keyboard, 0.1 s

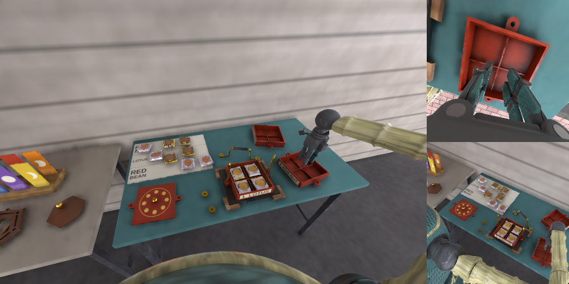R 466 600 557, 0 100 0, 93 0 36, 31. Base. Head -10 41. Camera 694, 0 66 75, 100 0 0

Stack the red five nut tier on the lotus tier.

> d1 f12 w1 x15
